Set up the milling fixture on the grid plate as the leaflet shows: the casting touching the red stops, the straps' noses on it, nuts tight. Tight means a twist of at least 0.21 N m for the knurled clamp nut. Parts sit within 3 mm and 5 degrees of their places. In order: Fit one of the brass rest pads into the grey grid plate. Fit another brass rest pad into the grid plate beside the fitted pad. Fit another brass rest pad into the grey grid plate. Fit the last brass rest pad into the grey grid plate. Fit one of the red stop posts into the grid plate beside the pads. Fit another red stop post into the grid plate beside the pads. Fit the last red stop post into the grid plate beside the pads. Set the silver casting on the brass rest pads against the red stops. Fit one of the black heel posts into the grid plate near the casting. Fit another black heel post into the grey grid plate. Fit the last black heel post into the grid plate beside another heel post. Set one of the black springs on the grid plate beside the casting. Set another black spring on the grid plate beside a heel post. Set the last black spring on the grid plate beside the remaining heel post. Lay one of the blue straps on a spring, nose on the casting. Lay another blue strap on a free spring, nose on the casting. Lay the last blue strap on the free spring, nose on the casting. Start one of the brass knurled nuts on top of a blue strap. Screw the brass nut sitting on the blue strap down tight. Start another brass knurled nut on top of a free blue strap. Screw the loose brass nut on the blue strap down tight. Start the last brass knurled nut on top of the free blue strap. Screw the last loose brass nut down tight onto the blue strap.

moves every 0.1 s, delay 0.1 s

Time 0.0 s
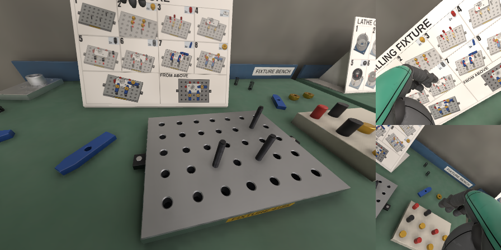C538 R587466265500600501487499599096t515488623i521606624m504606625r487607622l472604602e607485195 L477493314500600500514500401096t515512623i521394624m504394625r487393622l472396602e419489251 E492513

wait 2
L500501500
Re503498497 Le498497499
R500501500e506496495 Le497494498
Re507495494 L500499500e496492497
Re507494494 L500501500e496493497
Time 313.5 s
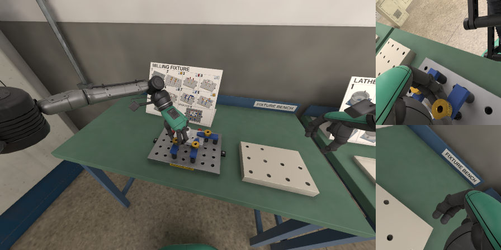C541 R602574315500600500514500599050t515515624i524579625m506579625r490540566l478539560e626553215 L486598334500600501430499571023t516472624i524435625m506433625r490457556l478458551e420537292 E498535

L502499501500558501500e555498508
L503499501500558501500
L503499501500558501500e537492500
L503499500500550501500
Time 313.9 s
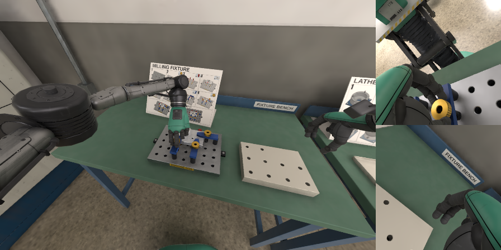C541 R602574315500600500514500599050t515515624i524579625m506579625r490540566l478539560e626553215 L486598334501600501520499598023t514472624i524435626m506433625r490457556l478458551e445536296 E498535

L502499499500538501500
L502498499500522501500
L502499499500509501500
hold
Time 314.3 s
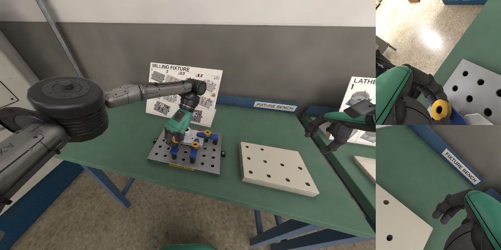C541 R602574315500600500514500599050t515515624i524579625m506579625r490540566l478539560e626553215 L486598335500600500563500577023t513472624i524436625m506433625r490457556l478458551e448534295 E498535

hold
L502499498500498500500t500484495i499509497m500509497
L502498498500496500500t500497500i500502500m500502500
L502498499500490499500t500501500i500499500m500499500
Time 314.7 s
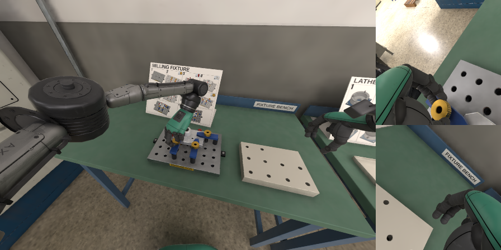C541 R602574315500600500514500599050t515515624i524579625m506579625r490540566l478539560e626553215 L486598335500600501564500577023t513472624i524436625m506433625r490457556l478458551e448534296 E498535

L502499499500483499500t500501500i499498500m500498500
L502499499500471500500t500501499i499498499m500498499e496504500
L502499499500460500500t500502500i499498500m500498500
L501500500500451499500t501506500i500494500m500494500r500502502l500501502e476506500
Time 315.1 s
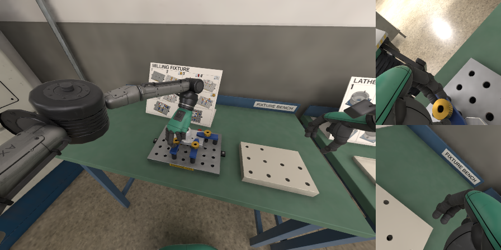C541 R602574315500600500514500599050t515515624i524579625m506579625r490540566l478539560e626553215 L486598335499600501534499594029t513475624i524431626m506430625r490457556l478458551e445536296 E498535

L500500500499446499500i500494499m500496500r500501504l500501503
L499500500499444499500t502504500i500495499m500498500r500502507l501502506e455502496
L499500500500444499500t501501500i500499500l500500504
L499499500500443499500r500500504l500500502e444496486
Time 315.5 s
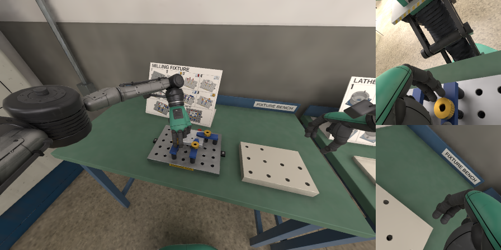C541 R602574315500600500514500599050t515515624i524579625m506579625r490540566l478539560e626553215 L487598334499600501456499590039t514480624i524425625m506426625r490459561l478460555e428537294 E498535

L499499500500443499500r500500502l500500502
L499499500500444499500i500501500r500500502
L499500500500444499500r500500502e456486477
L499500500500447499500r500500502l500500502
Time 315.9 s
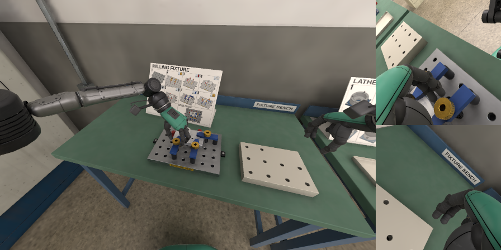C541 R602575315500600500514500599050t515515624i524579625m506579625r490540566l478539560e626554215 L487598335498600500407498537039t515480624i524426625m506426625r490459564l478460557e411536287 E498535

L500500500501451499500r500501501
L500500500501458499500r500501501e491465488
L499499500501465500500l501501501
L499499500501469500500
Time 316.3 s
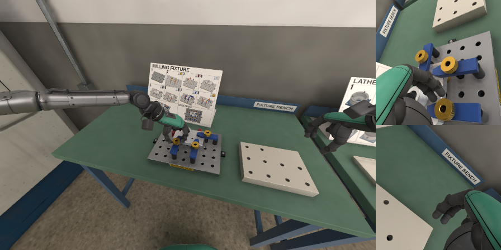C541 R602575315500600500514500599050t515515624i524579625m506579625r490540566l478539560e626553215 L487598335500600499409499460039t515480624i524427625m506426625r490460566l478460559e402520279 E498535

L499500500500471500500e507477497
L500500499500470500500e502497500
L500501499500467500500e497515503
L500499501501464500500
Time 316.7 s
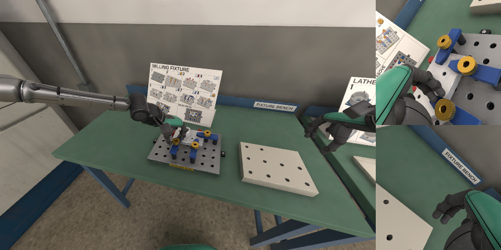C541 R602575315500600500514500599050t515515624i524579625m506579625r490540566l478539560e626554215 L487598334500600499435499424039t515480624i524427625m506426625r490460566l479461560e402517279 E498535

L499500501501459500500
L501499500500451500500
L501499500500445500500
L500500500500444501500e544502523
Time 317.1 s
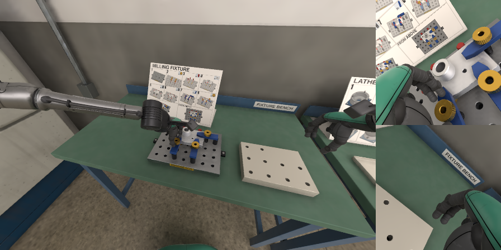C541 R602574315500600500514500599050t515515624i524579625m506579625r490540566l478539560e626553215 L487598335501600499496499400039t515480624i524427625m506426625r490460566l479461560e411519285 E498535

L500500499500444501500
L501500499500443501500t501499500e549508518
L501500498500443501500
L501499498499443501500e541516511
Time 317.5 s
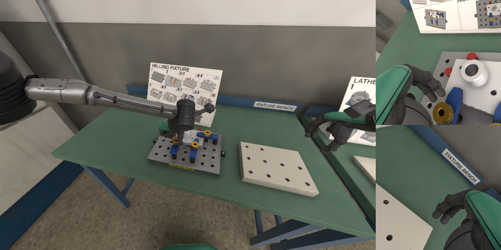C541 R602574315500600500514500599050t515515624i524579625m506579625r490540566l478539560e626553215 L486598335501600501572500430039t515480624i524427625m506426625r490460566l479461560e430522293 E498535

L500500498499443500500
L501500498499444500500e533515505
L501500498499451500500
L501499498499464500500e517508501
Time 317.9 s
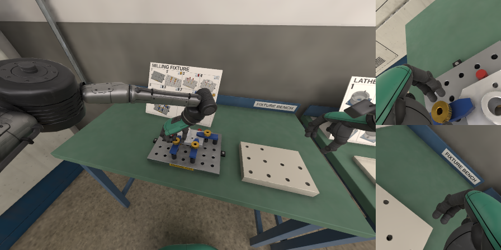C541 R602574315500600500514500599050t515515624i524579625m506579625r490540566l478539560e626553215 L486598335501600501600499507038t515480624i524427625m506426625r490460566l479461560e443529295 E498535

L500500498499474500500e517491499
L500500500500486500500e512484497
hold
hold
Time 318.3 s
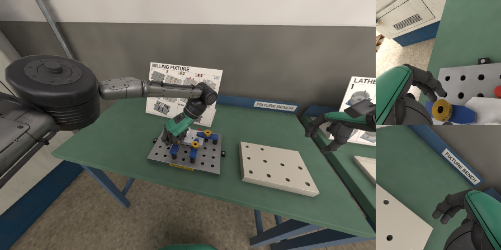C541 R602574315500600500514500599050t515515624i524579625m506579625r490540566l478539560e626553215 L486598335500600501592500538038t515480624i524427625m506426625r490460566l479461560e448525295 E498535

hold
L499499499t500498500i500503500m501503500
L499499499500502500500t500496500i500505500m501505500
L500499499500504500500t500496500i500505500
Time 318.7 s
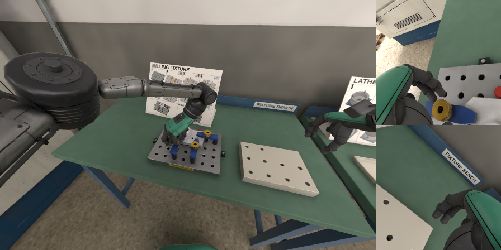C541 R602574315500600500514500599050t515515624i524579625m506579625r490540566l478539560e626553215 L486598334500600501593500538036t515479624i524428625m506428625r490460566l479461560e448525295 E498535

L500500500500507500500t500496500i500505500m500505500
L499500500500515500500t500496500i500505500m500505500
L499500500500526500500i500505500m500505500
L499500500500540500500t500501500i500506500m500499500e486483497
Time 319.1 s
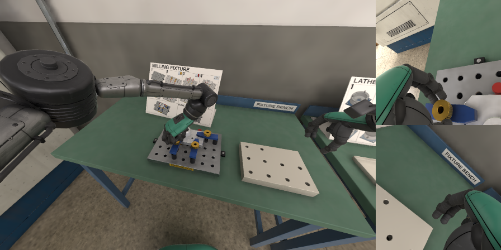C541 R602574315500600500514500599050t515515624i524579625m506579625r490540566l478539560e626553215 L486598334500600501598500521027t516476624i524434626m507433626r490460566l479461560e445523294 E498535

L499500501500552500500t500490498i499504499m500504498r500500499l500500499
L499500501500557501500t501479494i498508497m499509496r500500497l500500497e473479493
L499501499499558501500t501469489i498511495m499514494l501500497e461488492
L498500500499558501500t501471490m499512495r500500497
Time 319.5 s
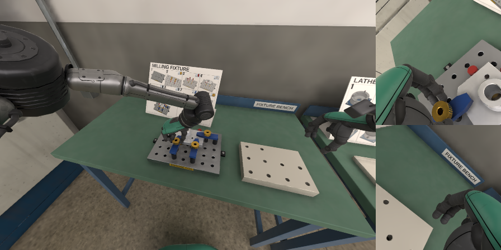C541 R602574315500600500514500599050t515515624i524579625m506579625r490540566l478539560e626553215 L486598335501600500590499455025t517475624i523437625m506434625r490460565l479461559e438516292 E498535

L497500500500558500500t499471490i499512496m500512495r500500497l501499497
L496500501500558500500t499472490r500500497e451495482
L496500501500557500500t498472490m500512496r500500497e452497479
L496500502500555500500r500500497l500500498e457501479
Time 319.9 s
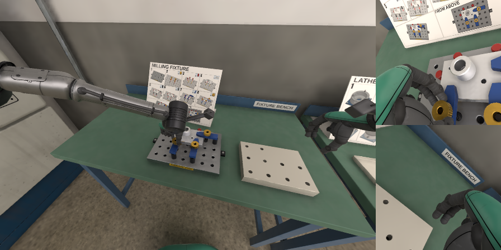C541 R601574315500600500514500599050t515515624i524579625m506579625r490540566l478539560e626553215 L487598334500600499522499403023t518474624i524437625m507435624r490460561l479460555e418513287 E498535

L496500502500553500500e466501481
L495501502500545499500t497472490r500499497l500500498e478501486
L495501503500536499500e487500491
L496500503499531500500
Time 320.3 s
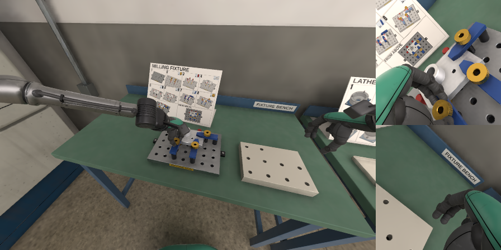C541 R601575315500600500514500599050t515515624i524579625m506579625r490540566l478539560e626553215 L487598334499600500447499415023t519473624i525436625m507434625r491460558l479460553e405514279 E498535

L496500504499530500500t496473490r499499499l500499499
L496500504500530499500
L497500503500531499500
L497500503499531499500m499514494r500498499l500499499
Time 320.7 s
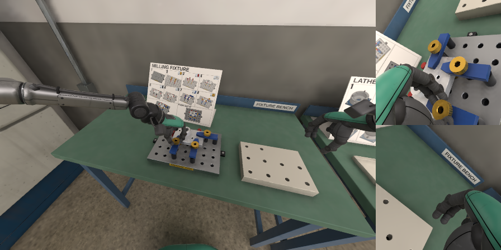C541 R601574315500600500514500599050t515515624i524579625m506579625r490540566l478539560e626553215 L487598334499600500414499448023t518473624i525436625m507434625r490459557l479459552e401518279 E498535

L498500504499534499500
L498500504499543500500
L498499504499550500500e528521520
L499499504499555499500e540515524
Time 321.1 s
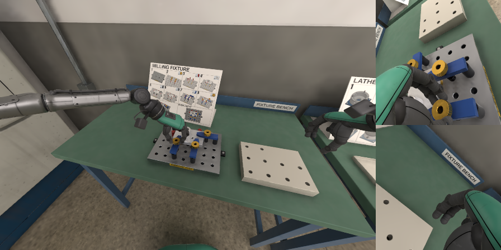C541 R602574315500600500514500599050t515515624i524579625m506579625r490540566l478539560e626553215 L486598334499600501401499510023t517473624i525436625m507434625r490457556l478458551e406533285 E498535

L500499503499557500500t496474491e549512524
L500499503499558500500
L501499503499558500500e560503518
L502499502500558500500
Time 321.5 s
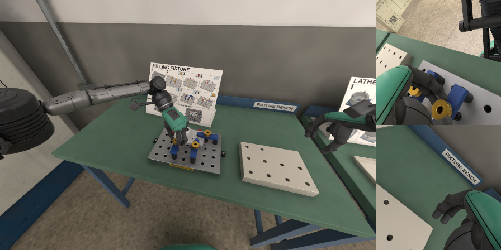C541 R602574315500600500514500599050t515515624i524579625m506579625r490540566l478539560e626554215 L486598334501600501443500582023t516472624i525436625m507433625r490457556l478458551e428537294 E498535

L502499501500559501500
L503499501500559501500e547495503
L503499500500556501500
L503499500500546501500
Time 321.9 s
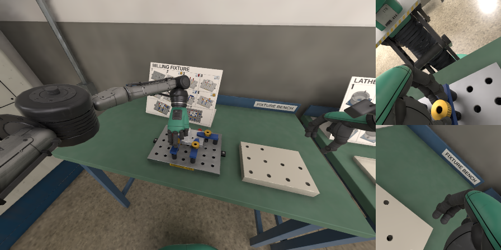C541 R602574315500600500514500599050t515515624i524579625m506579625r490540566l478539560e626553215 L486598334501600500526499596023t515472624i525436625m507433625r490457556l478458551e445536296 E498535

L503499499500533501500e512492500
L502499499500518501500
hold
hold
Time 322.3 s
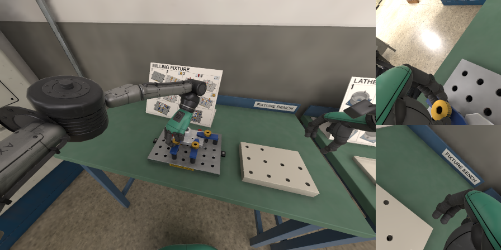C541 R602574315500600500514500599050t515515624i524579625m506579625r490540566l478539560e626553215 L486598335501600500563500577023t514473624i525437625m507433625r490457556l478458551e448534296 E498535

Lt500475491i498511496
L502499498500498500500t500488497i499505499m500507498
L502499498500496500500t500501500i500499500m500500501
L502499498500491500500m500499500
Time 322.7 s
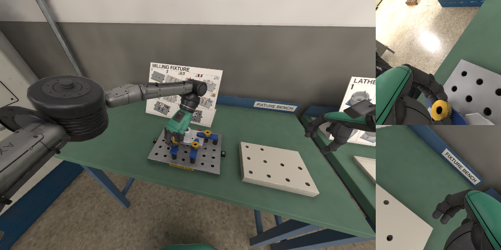C541 R602574315500600500514500599050t515515624i524579625m506579625r490540566l478539560e626553215 L486598334500600500562500578024t515473624i525436625m507433625r490457556l478458551e448534296 E498535

L502499499500484500500t500501500i500498500m500498500
L502499499499472500500t500501500i500498500m500498499
L501499499499461500500t500503500i500498500m500497500
L500500500500452500500t500506500i499494500m500495500r500501502l500501501e476504499
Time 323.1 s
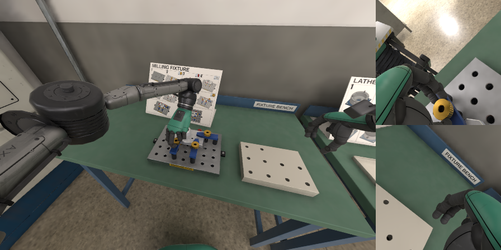C541 R602574315500600500514500599050t515515624i524579625m506579625r490540566l478539560e626553215 L486598334500600500527500596030t514476624i525432625m507429625r490457556l478458551e445537296 E498535

L499500500500447499500t500504500i499493500m499497500r500502506l501502505
L499499500500445499500i499495500r500501505l500501504e453502495
L499499500500445499500r500501503l500501503
L500499499500445499500i500501500r500502503l501502503e445497486
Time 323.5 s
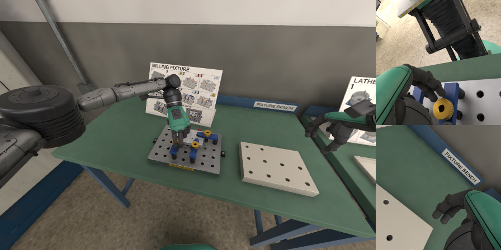C541 R602574315500600500514500599050t515515624i524579625m506579625r490540566l478539560e626553215 L486598334499600501449499586039t514480624i524426625m506426625r490459561l478460555e428538294 E498535

L500500499500445499500t501500500i500501500r500502504l501502503
L499500500500445499500r500501503e449493478
L499500500500445499500r500500502
L500500500500448499500l500499501e465482478
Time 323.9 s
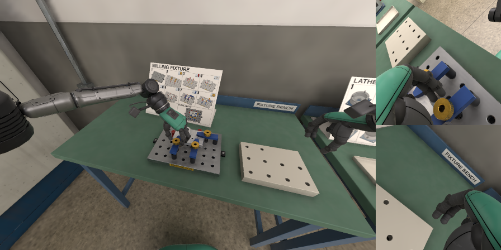C541 R602574315500600500514500599050t515515624i524579625m506579625r490540566l478539560e626553215 L486598334499600500402499520038t515480624i524427625m506426625r490461565l479462558e407534285 E498535

L500500500501452499500r500499501e476470481
L499500500501458500500r500499501
Re500501500 L499500500501466500500l500500501e498466491
L500499500501470500500l500500501
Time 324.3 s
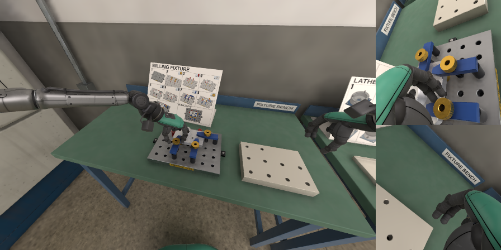C541 R602574315500600500514500599050t515515624i524579625m506579625r490540566l478539560e626553215 L486598334499600500409499459038t515480624i524427625m506426625r490460566l479461559e401521279 E498535

L500500500501471500500e510469497
L499500499500471500500e507485499
L500500499500470500500e499504501
L500500500500469500500e497516504
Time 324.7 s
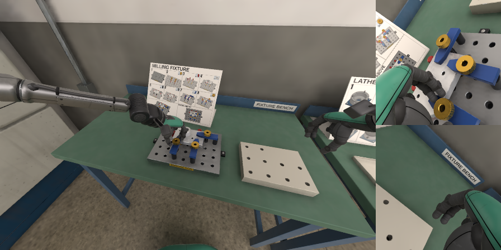C541 R602574315500600500514500599050t515515624i524579625m506579625r490540566l478539560e626553215 L486598334499600499430499428038t515480624i524427625m506426625r490460566l479461560e403513278 E498535

L500499501501466500500e500519507
L500500501501457500500
L501499501501448500500
L501499500501445500500e539502522
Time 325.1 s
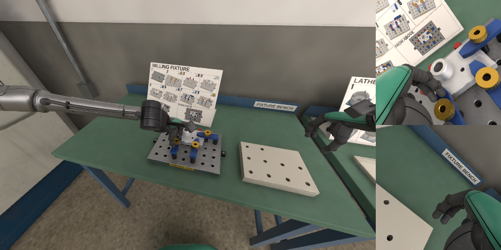C541 R602574315500600500514500599050t515515624i524579625m506579625r490540566l478539560e626553215 L486598334500600500481500402038t515480624i524427625m506426625r490460566l479461560e405520281 E498535

L501500499500445500500
L501500499500444501500e548505520
L500500499499444501500e549502516
L501499499499445501500
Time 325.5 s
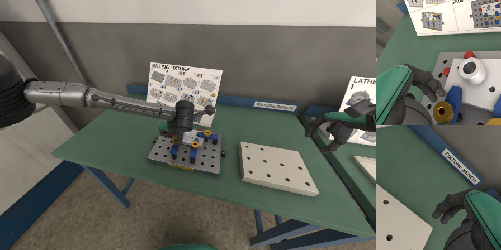C541 R602574315500600500514500599050t515515624i524579625m506579625r490540566l478539560e626553215 L486598335501600500568500427038t515480624i524427625m506426625r490460566l479461560e427521292 E498535

L501499498499445501500e539513509
L501500498499445500500
L500500498499448500500e532509504
L500501498499458500500e527498501
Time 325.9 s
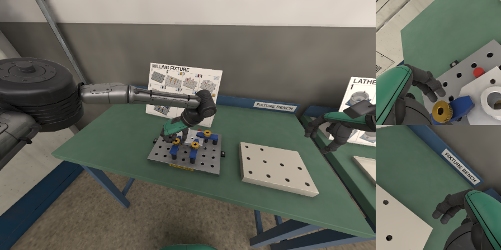C541 R602574315500600500514500599050t515515624i524579625m506579625r490540566l478539560e626553215 L486598334500600500600500499038t515480624i524427625m506426625r490460566l479461560e442527295 E498535

L501499500500470500500e518495499
L501498500500484500500
hold
hold
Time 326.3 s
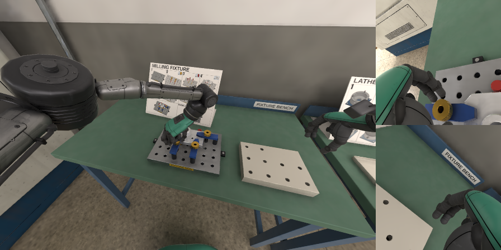C541 R602574315500600500514500599050t515515624i524579625m506579625r490540566l478539560e626554215 L486598334500600500596500527038t515480624i524427625m506426625r490460566l479461560e447526295 E498535

hold
L499500500500502500500t500496500i500504500m500504500
L499500500500504500500t500495500i500505500m500505500
L499499500500505500500i500505500m500505500
L500499500500507500500t500496500i500506500m500505500
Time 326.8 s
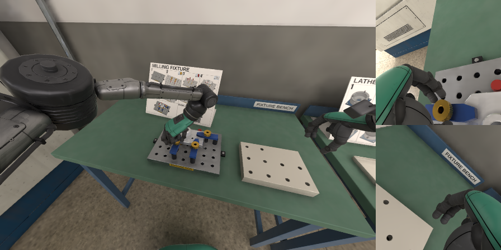C541 R602574315500600500514500599050t515515624i524579625m506579625r490540566l478539560e626554215 L486598334500600500597500523031t515476624i524431625m506430625r490460566l479461560e446526295 E498535

L500500500500515500500t500501500i500505500m500505500
L499500500500526500500i500506500m500505500
L499500500500539500500t500491498i499504499m500504498e483482496
L500500501500550500500t502472491i498510496m500510495r500500498l500499498
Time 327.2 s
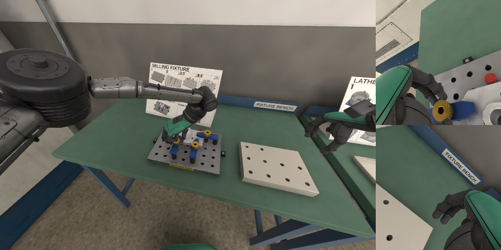C541 R602574315500600500514500599050t515515624i524579625m506579625r490540566l478539560e626554215 L486598334500600499600500501028t516477625i524435626m506434626r490460566l479461560e443524295 E498535

L500500501500556500500t504458482i497517493m500516492r500500497l501500497
L498500501500557500500t504456480i497519492m499518491l501499497e462481489
L497499501500556500500t504457480i497520492m499519491r500500497l501499497
L497500502500556500500r500500497e455490484
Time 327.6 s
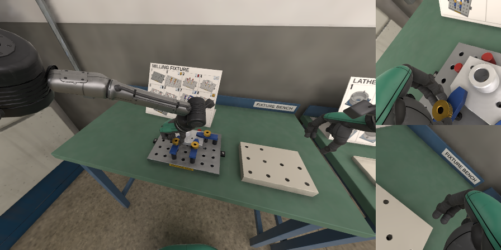C541 R601575315500600500514500599050t515515624i524579625m506579625r490540566l478539560e626554215 L487598334500600499562499421023t516474624i524436625m505436625r490460563l479461557e426514290 E498535

L497500502500556500500l500500498
L496500502500556500500r500500497l500500498e455497479
L496500503500554500500e462500480
L496500502500552500500t500458480r500499497l500499498e472496482
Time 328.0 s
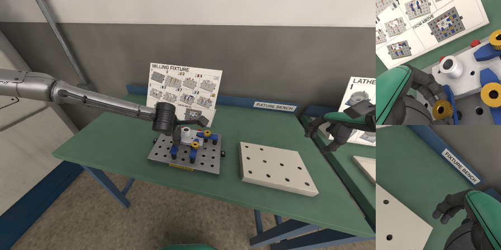C541 R602574315500600500514500599050t515515624i524579625m506579625r490540566l478539560e626554215 L487598334499600499481499402022t519473624i524436625m505436624r490460560l479460554e409513282 E498535

L496500503500544499500e487492488
L496500503500534499500e494493493
L497500503500528499500t498459480i496522491r499499498l500499498e491510498
L498500504500528499500e482532500
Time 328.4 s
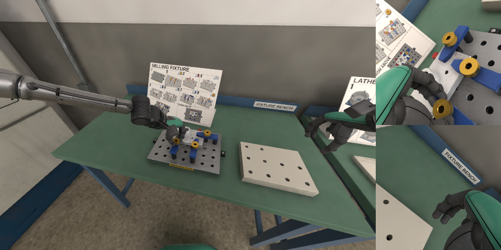C541 R601574315500600500514500599050t515515624i524579625m506579625r490540566l478539560e626554215 L487598333499600500428499431022t519472624i524435625m505436625r491459558l479459552e404512278 E498535

L497500503499530499500e481546501
L497500504499533499500
L498499504499535499500
L498499504499540500500e512526512
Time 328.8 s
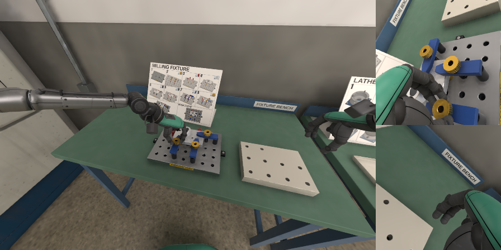C541 R602574315500600500514500599050t515515624i524579625m506579625r490540566l478539560e626553215 L487598334499600500404500471022t519472624i524435625m505435625r490458556l478458551e400529280 E498535

L499499505499548500500t498460480r500499500e526521519
L500499505499553499500e537518523
L500499504499555499500e546513524
L501499503500556499500t497460481e553509523
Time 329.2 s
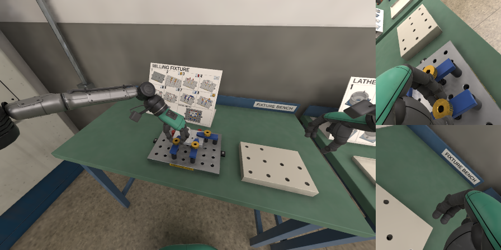C541 R602574315500600500514500599050t515515624i524579625m506579625r490540566l478539560e626554215 L486599334499600500409499542022t519472624i524434625m505435625r490458556l478458551e414536289 E498535

L502499502500557500500
L502498502500557501500
L502498501499557501500t494461481i497524491m501520491e557498509
L502498500499552501500
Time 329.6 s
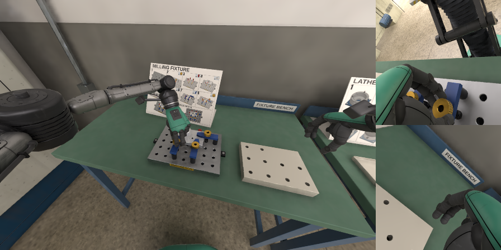C541 R602575315500600500514500599050t515515624i524579625m506579625r490540566l478539560e626554215 L486599335501600501472499596021t522470624i523433625m504436625r490457556l478458551e437538295 E498535

L501498499500542501500
L499498499500528501500t487462481i496526490m500518491
L499498500500513501500
Li496524491
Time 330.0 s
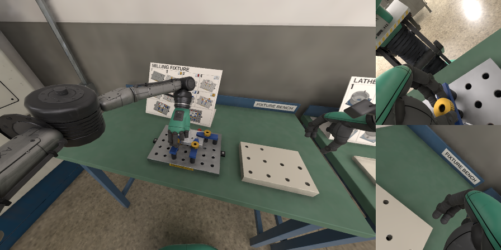C541 R601574315500600500514500599050t515515624i524579625m506579625r490540566l478539560e626553215 L486599334501600500522500598020t527470623i524434625m506436625r490457556l478458551e444537296 E498535

hold
hold
Lt492480493i499512496m501510496
L501498500500499500500t501500500i501500500m500501500
L501498501500494500500t500501500i500499500m500499500
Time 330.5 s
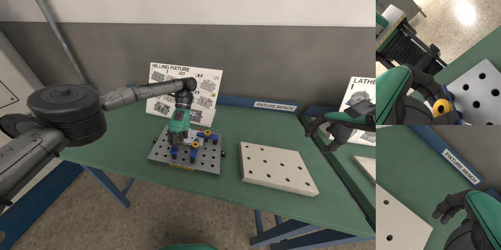C541 R602574315500600500514500599050t515515624i524579625m506579625r490540566l478539560e626553215 L486599334500600500524500597019t526470623i523434625m504436625r490457556l478458551e445537296 E498535

L500499501500487500500t499502500i500499500m500498500e496498501
L499499501500477500500t498502500i499499500m500498500
L499499500499468500500t499503500i499499500m500498500
L499500500499468500500t495508500i499494499m501493499r500500503l500501503
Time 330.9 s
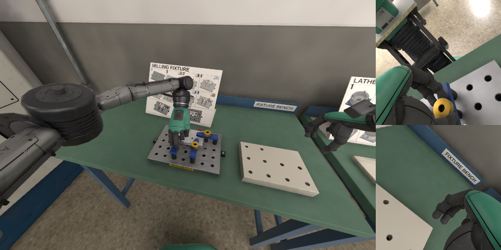C541 R602574315500600500514500599050t515515624i524579625m506579625r490540566l478539560e626554215 L486598334500600501498499600026t526472623i524431626m504432626r490457556l478458551e439538296 E498535

L499500500499474500500t492507501i500493499m501492499r500501504
L499499500500485500500t491505501i500495500m502494500r500502507l501502506
Li501500500m501499500l500501504
Lt496500500i500502500r500500503l500500503
